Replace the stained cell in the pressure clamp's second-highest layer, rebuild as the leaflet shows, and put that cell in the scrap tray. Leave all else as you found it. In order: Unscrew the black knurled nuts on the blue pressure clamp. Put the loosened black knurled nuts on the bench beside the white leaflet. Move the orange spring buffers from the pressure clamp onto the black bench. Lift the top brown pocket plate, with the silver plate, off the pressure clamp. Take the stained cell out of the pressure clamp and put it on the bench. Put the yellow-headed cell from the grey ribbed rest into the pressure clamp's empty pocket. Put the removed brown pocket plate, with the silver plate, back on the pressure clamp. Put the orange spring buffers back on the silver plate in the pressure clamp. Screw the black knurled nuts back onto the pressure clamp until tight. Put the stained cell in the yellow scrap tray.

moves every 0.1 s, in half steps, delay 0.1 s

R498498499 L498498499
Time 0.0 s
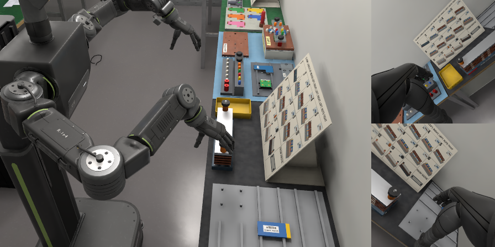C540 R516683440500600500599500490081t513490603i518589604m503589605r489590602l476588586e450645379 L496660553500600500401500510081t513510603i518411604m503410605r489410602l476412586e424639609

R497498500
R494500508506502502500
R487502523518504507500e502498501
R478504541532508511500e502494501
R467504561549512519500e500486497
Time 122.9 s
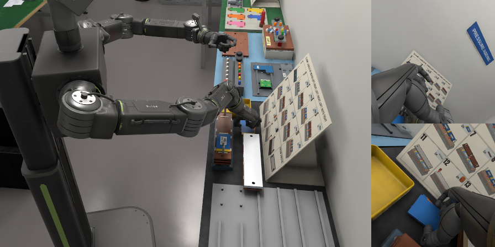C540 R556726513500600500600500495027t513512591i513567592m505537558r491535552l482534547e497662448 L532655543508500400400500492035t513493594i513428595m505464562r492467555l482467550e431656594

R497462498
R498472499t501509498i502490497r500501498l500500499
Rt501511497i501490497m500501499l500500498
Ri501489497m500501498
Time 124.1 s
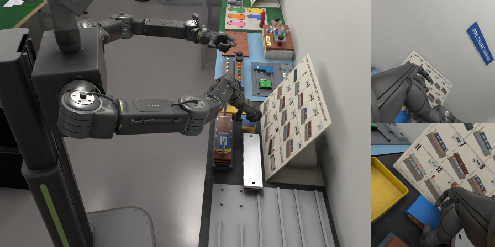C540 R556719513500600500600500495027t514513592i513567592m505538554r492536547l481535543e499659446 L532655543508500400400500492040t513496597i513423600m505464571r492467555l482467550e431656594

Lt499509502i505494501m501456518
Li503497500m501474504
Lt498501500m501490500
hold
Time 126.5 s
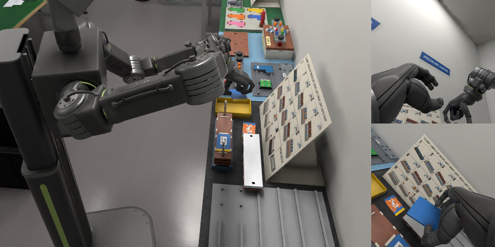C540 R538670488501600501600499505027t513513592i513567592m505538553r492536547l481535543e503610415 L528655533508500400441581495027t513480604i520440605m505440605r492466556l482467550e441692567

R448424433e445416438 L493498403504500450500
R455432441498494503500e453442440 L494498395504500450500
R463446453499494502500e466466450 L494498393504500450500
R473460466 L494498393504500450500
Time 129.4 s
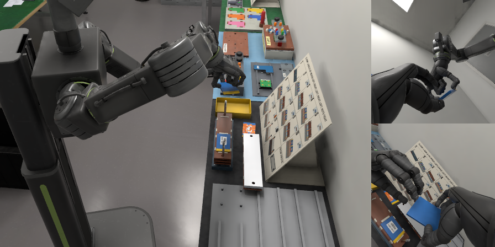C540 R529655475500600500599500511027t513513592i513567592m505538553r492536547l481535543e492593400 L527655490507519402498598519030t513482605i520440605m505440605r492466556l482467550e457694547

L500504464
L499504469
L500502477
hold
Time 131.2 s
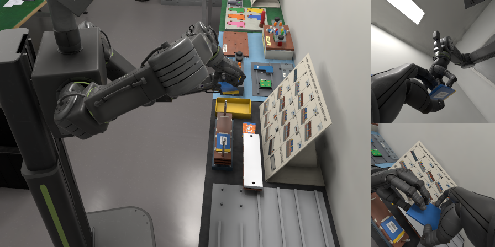C540 R529655475500600500599500511027t514513592i513567592m505538553r492536547l481535543e492592400 L528657484508496400500600496030t513482605i520440605m505440605r492466556l482467550e456698535

hold
hold
hold
Lt500496500i500502500m500503500
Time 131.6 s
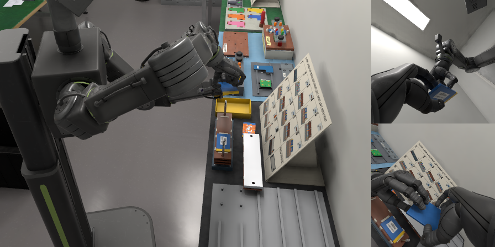C540 R529655475500600500599500511027t514513592i513567592m505538553r492536547l481535543e492592400 L528657483508488401501599488030t513482605i520440605m505440605r492466556l482467550e456699532

Lt500494500i500504500m500505500
Lt500494500i500504500m500506500
Lt500495500i500505500m500506500
Lt500495500i500505500m500506500
Lt500495500i500505500m500506500
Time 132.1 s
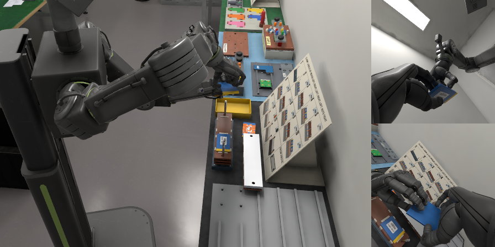C540 R529655475500600500599500511027t514513592i513567592m505538553r492536547l481535543e492592400 L528657483508488401501599488018t513476605i520444605m505446606r492466556l482467550e456699532

Lt500495500i500505500m500506500
Rt499512496 Lt500495500i500505500m500506500
Lt500495500i500505500m500506500
Lt500494500i500505500
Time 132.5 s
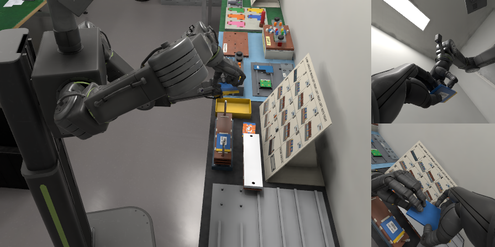C540 R529655475500600500599500511027t514513592i513567592m505538553r492536547l481535543e492592400 L528657483508488401501599488006t513470605i520450605m505453606r492466556l482467550e456699532

Lt500499499i500505500m500501499
Li500505500
Lt500490497i499503499m499507497r500500499l500500499
Lt501482494i499505497m499510496r500500497l501500498
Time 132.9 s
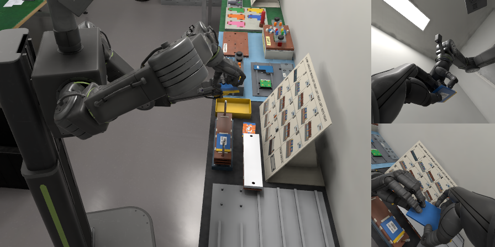C540 R529655475500600500599500511027t513513592i513567592m505538553r492536547l481535543e492592400 L528657483508488401501599488004t513470605i520455606m506454606r492466556l482467550e456699532

Lt502477491i498507496m499511495
Ll501500498
Lt502479492r500500498l501500498
Lt502480492r500500498
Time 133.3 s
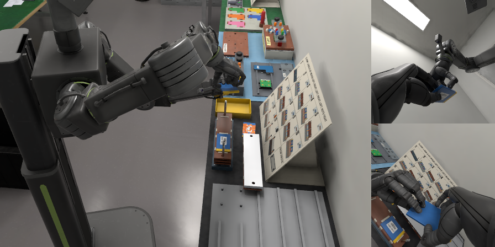C540 R529655475500600500599500511027t513513592i513567592m505538553r492536547l481535543e492592400 L528657483508488401501599488001t513468605i520455605m506455606r492466553l483467548e456699532

Lr500500498l500500498
Rt499509497i502489497
Rt500503499i501496499 Lr499500498l500500498
Rt500499500i500501500
Rt500498500
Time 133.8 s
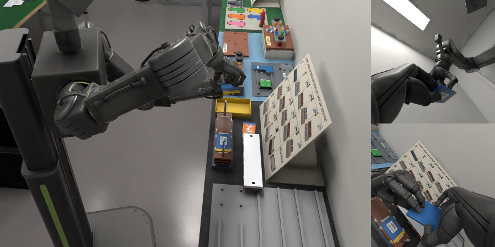C540 R529655475500600500599500511027t513513591i513567592m505538553r492536547l481535543e492592400 L528657483508488401501599488001t513468605i520455605m506455606r492466550l482467545e456699532

R497496500t499498501i499503500 Lr500499498l500499498
R497488500t499494503i499506503m500499504r500500502l500500501 Li498509496
R497478500t500495503m500500505r500498505l501498503
R497458500t500496502m500500505r500499503l500499503e483478499
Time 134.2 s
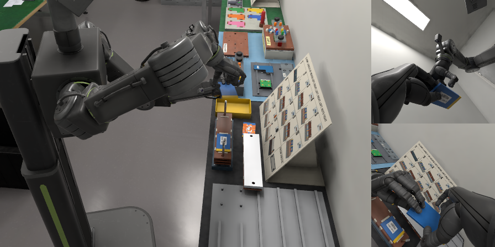C540 R529654475500600500599500511033t512509593i512571594m505537555r492536548l481535544e492592400 L528657483508489401501599489000t513467605i520454605m506455606r492465548l482466543e456699532

R497442500m500500505r500498505l501498504e472464503 Lr500499499l500499500
R497438500t500499500m500500504r500499504l500499503e470462502
R497446500m500500504r500499504l501499503e478474502
R497464500m500500502e489486501
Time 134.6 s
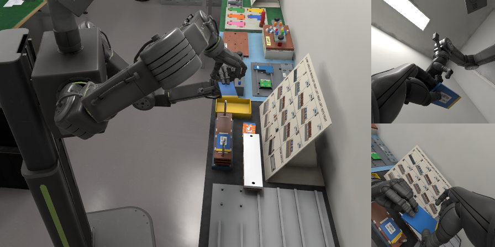C540 R528646475500600500599500511036t512506594i512573595m505537561r492534554l482533548e488588400 L528657483507489401501599489000t513467605i520454605m506455606r492464547l482465543e456699532

hold
Rl500500501
hold
hold
L497498500496502517500
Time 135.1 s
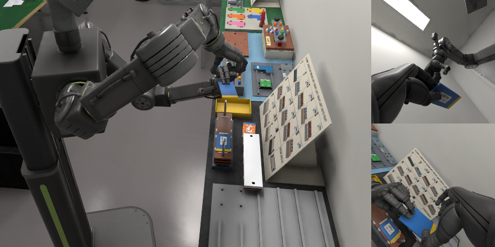C540 R529643475500600500599500511037t512506594i512573595m505537562r492534555l482532550e486586400 L528657483508489401501599489000t513467605i520454605m506455606r492464547l482465543e456699532

L497500500496504537500
L497500500496508563500
L497498500493510582500e448524543
L497498500493512599500
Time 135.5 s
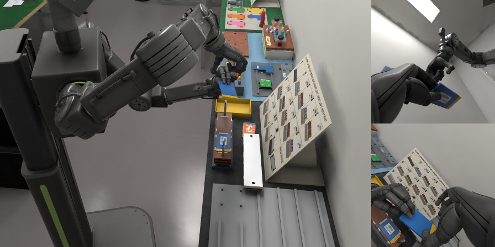C540 R529643475500600500599500511037t512506594i512573595m505537562r492534555l482533550e486586400 L528657483507489401480597487000t513467605i520454605m506455606r492464547l482465543e452701533

L497500500491512608500e445508579
L497498500490512615500
L496498499490512618500
L494496498490514618500
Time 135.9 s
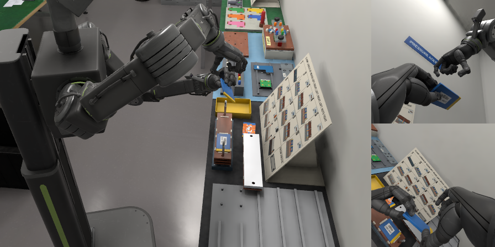C540 R528643475500600500599500511037t512506594i512573595m505537562r492534555l482533550e486586400 L528657483507489401429570488000t513467605i520454605m506455606r492464547l482465543e444703544

L494498498490514618500
L496500502492512619500
L499504507493510620500e574234644
L502506514495508622500e568220598
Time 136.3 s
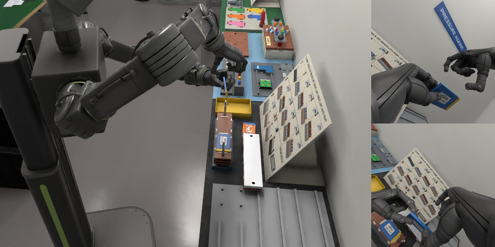C540 R528643476500600500599500511037t512506594i512573595m505537562r492534555l482533550e487586400 L527656481504487401401514494000t513467605i520454605m506455606r492464547l482465543e449683571

L503506518495508622500e554224554
Re500502500 L503504518496510620500e540248514
L505500517498510621500
L504498514498512621500
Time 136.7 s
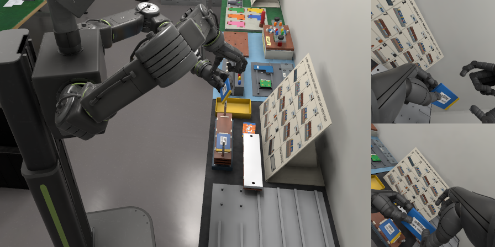C540 R528643475500600500599500511037t512506594i512573595m505537562r492534555l482533550e486587400 L527657482505486401412452502000t513467605i520454605m506455606r492464547l482465543e459643583

L502496507496512620500
L500496503496512614500e524428463
L498496499496514607500e529472467
L498498499497512593500e528502474
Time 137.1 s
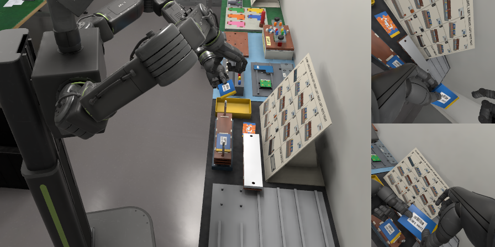C540 R528643475500600500599500511037t512506594i512573595m505537562r492534555l482533550e486586400 L528657484508486401458410509000t513467605i520454605m506455606r492464547l482465543e462620579

L498498499498510576500e526518480
L498500499498506550500t501481492r500499499
hold
hold
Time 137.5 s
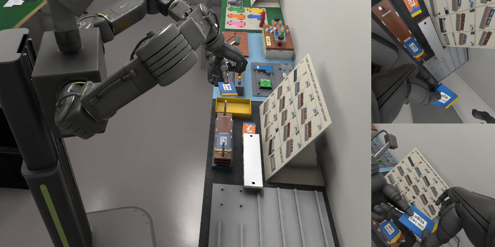C540 R529643476500600500599500511037t512506594i512573595m505537562r492534555l482533550e486586400 L528657484508488401497401512000t513467605i520454605m506455606r492464547l482465543e465621576

L496498499
hold
hold
R499508502496502502500
R498518503490504502500e502490530
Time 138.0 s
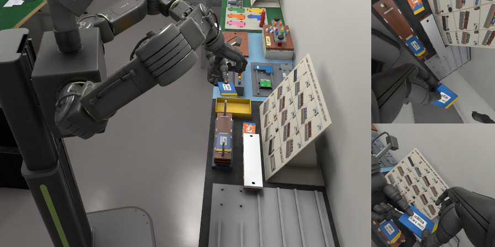C540 R528643475500600500599500511037t512506594i512573595m505537562r492534555l482533550e486586400 L528657484508488401499401512000t513467605i520454605m506455606r492464547l482465543e466621576

R498534509483508505500e500484551
R497542510481510505500e502484565
R496546512481510505500
R497544507483508505500
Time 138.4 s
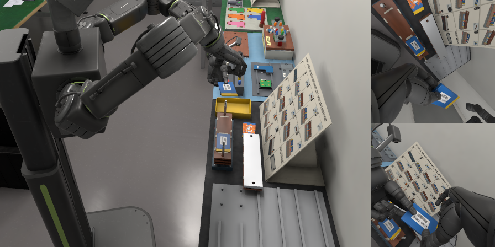C540 R528647476497600493600503508037t512506594i512573595m505537562r492534555l482533550e486584406 L528657483508488401499401512000t513467605i520454605m506455606r492464547l482465543e466621576

R498538503
R496532499493502502500
R495524496
R497520495
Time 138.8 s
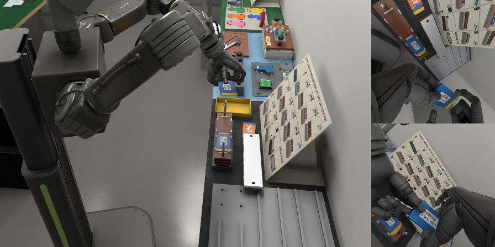C540 R528654477495599486600506504037t512506594i512573595m505537562r492534555l482533550e488585412 L528657484508488401499401512000t513467605i520454605m506455606r492464547l482465543e466621576

hold
R497508498
hold
hold
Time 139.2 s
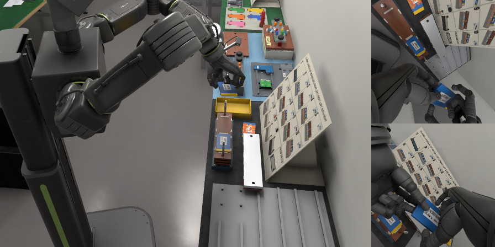C540 R528656477495599485600506504037t512506594i512573595m505537562r492534555l482533550e489586412 L528657484508488401499401512000t513467605i520454605m506455606r492464547l482465543e466621576

hold
R498498499
Rt500502498i500497497
Rt501508496i501491497
Rt501511496i501488497
Rt500502500i500498499
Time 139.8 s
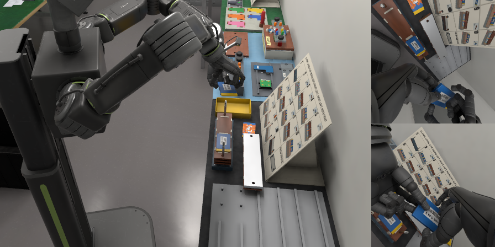C540 R528657477495599485600506504032t513508593i513570593m505537562r492534555l482533550e489586412 L528657484508488401499401512000t513467605i520454605m506455606r492464547l482465543e466621576

Rt500503501i501497499m500500499r500500499l500501499
Rt499501501i500498499m500500497r500500498l500500498
Rt500505498i501494499
Rr500500498l500500498
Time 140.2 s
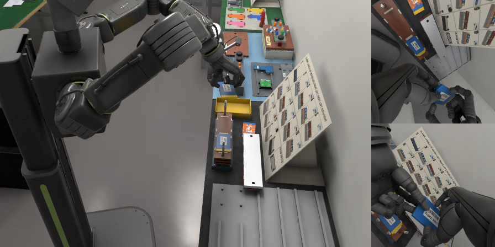C540 R528656477495599485600506504027t513512592i513566592m505537561r492534554l482533549e489586412 L528657484508488401499401512000t513467605i520454605m506455606r492464547l482465543e466621576

Rm500500499r500501498
Rt501506498m500500499
Ri501493498m500500498r500501498l501501499
Rt500507499i501492498
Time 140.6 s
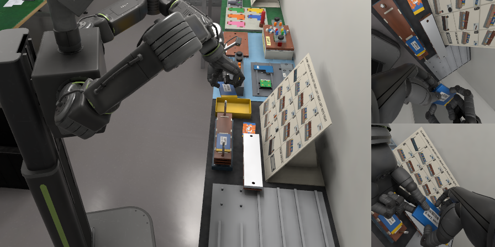C540 R528657477495599485600506504027t513512591i513566592m505537559r492534552l482533547e489586412 L528657484508488401499401512000t513467605i520454605m506455606r492464547l482465543e466621576

hold
Rt500508498i501490497m500500498r500500499l500500499
Rt500510498r500500498l500500498
Lt500486495i499507497m499508496
Rt501511497i502489496m500500499r500501498 Lt500495499i500502499m500503499
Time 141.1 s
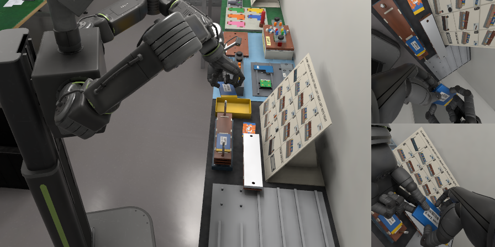C540 R528657477495599485600506504027t513512591i513566592m505537556r492535550l482534546e489586412 L528657484508488401499401512000t513467605i520454605m506455606r492464547l482465543e466621576

Lt500501500i500499500m500499500e503510500
Rt501513497i502487496m500501498l500501499 Lt500501500i500498500
L497500500t500501499i499498500m500498500e503522502
L497500513t500502500i500498500m500498500e493522512
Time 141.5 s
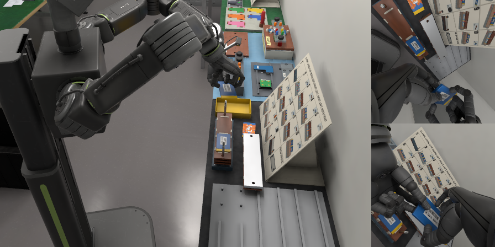C540 R528657477495599485600506504027t513512591i513567592m505537555r492536549l482534544e489586412 L528657484508488401499401512004t513470605i520453605m506454606r492464547l482465543e466622576

Ri502486495m500500499r499501499l500500499 L495502529t500505499i500494500m500493499r500501501l500500501e487532520
L494502549t500510500i500489500m500488499l500501503e479536527
L494504565t499511499i500488500m500488499r500502505e472542532
L501504582504504495500t499508500i500493500r500501503l501502503e469546532
